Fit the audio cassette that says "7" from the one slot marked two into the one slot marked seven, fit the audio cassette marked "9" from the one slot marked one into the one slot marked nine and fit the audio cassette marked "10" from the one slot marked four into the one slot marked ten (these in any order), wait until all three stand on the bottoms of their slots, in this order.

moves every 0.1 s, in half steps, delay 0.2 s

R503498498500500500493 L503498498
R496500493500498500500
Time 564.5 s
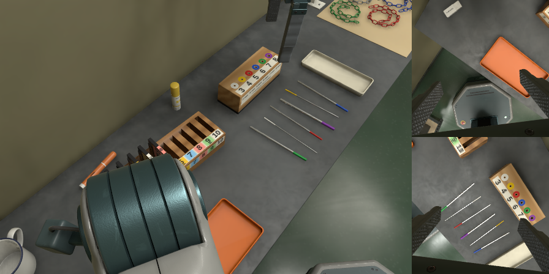C555 R542618398500600500492500600128e624550419 L492622270500600500492500600128e530575196

R483502485499496503494
R455508467497490507500
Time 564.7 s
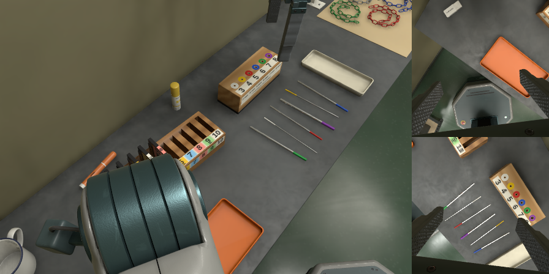C555 R541618398500600500492500600121e624550419 L492622270500600500492500600128e530575196

R427516447497484509493
R403524432494478513500
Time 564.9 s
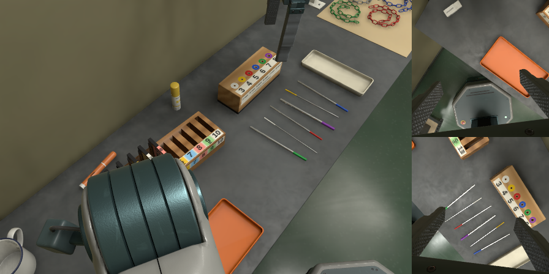C555 R539619396499600499490500599115e622550419 L492622270500600500492500600128e530574196

R391530420494476516494
R386534417492474517500
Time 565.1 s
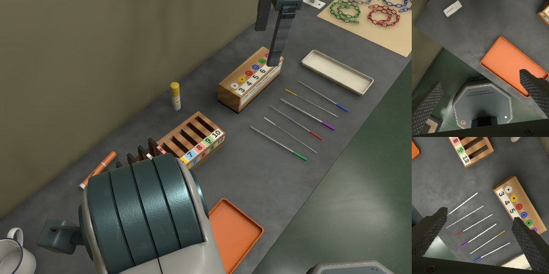C555 R531620391496600498484501599108e615550418 L492622270500600500492500600128e530574196

R385534415492474517493
R383534416492474517500
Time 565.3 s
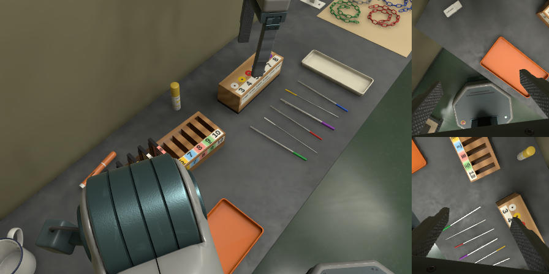C555 R524623386493600497479502598102e611550418 L492622270500600500492500600128e530574196

R382536414490474518493
R382540414490474518500
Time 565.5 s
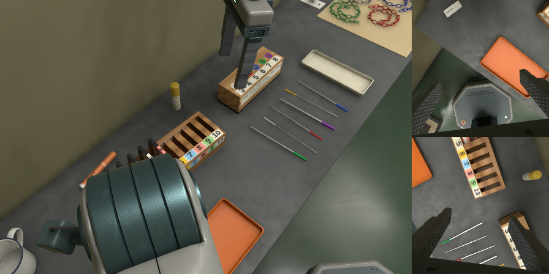C555 R512627377489599493469503595095e598548414 L492622270500600500492500600128e530574196

R385544415491474520496
R386546417491474520500
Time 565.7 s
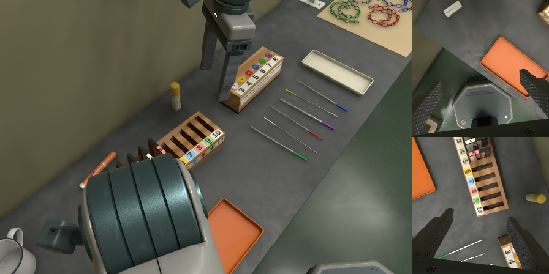C555 R502630370485598490462504593088e589547410 L492622270500600500492500600128e530574196

R388548415493474519500
R389550417492474517500
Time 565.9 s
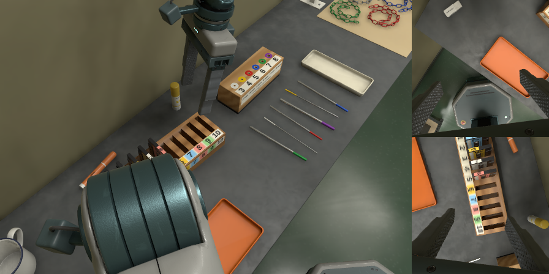C555 R492634363482597487455504589084e580548406 L492622270500600500492500600128e530574196

R390554419492474517500
R394560421490474518500
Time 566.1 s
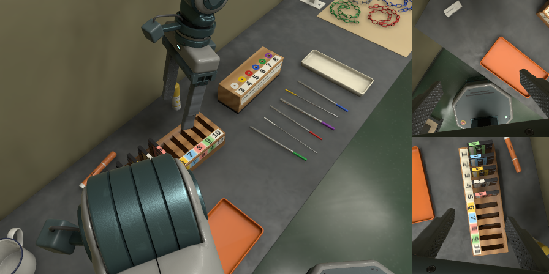C555 R483638356479596483448503586084e572549402 L492622270500600500492500600128e530574196

R398564423491474520500
R409564433492476517500
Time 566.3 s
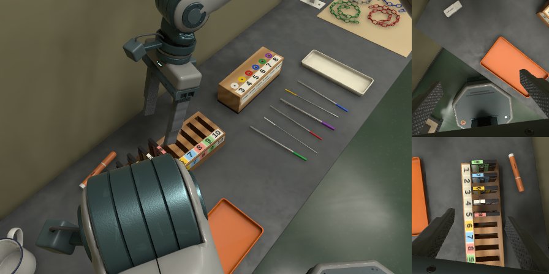C555 R473643350476595479442503581084e563553398 L492622270500600500492500600128e530574196

R422558443494480516500
R443546456496484512500
